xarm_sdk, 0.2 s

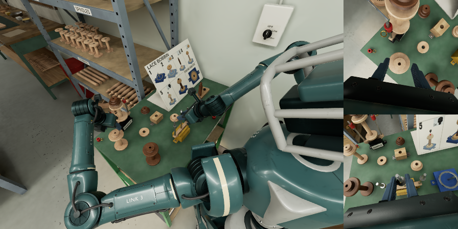R 389 214 155, 51 48 -72, 68 -74 -1, 22. L 395 538 155, 33 -11 -94, -30 -95 0, 56. Base. Camera -86 329 711, 66 -10 -74, -19 -98 -4
right.set_servo_cartesian([389.2, 213.8, 155.3, -179.4, -44.3, 42.2])
right.set_gripper_position(173)
left.set_servo_cartesian([394.9, 537.5, 154.7, 179.9, -20.3, -17.4])
left.set_gripper_position(429)
base.move(0.0, 0.0, 0.0)

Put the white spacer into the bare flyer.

right.set_servo_cartesian([388.7, 213.2, 121.4, -179.4, -44.3, 42.2])
right.set_gripper_position(7)
base.move(0.0, -0.1, 0.0)
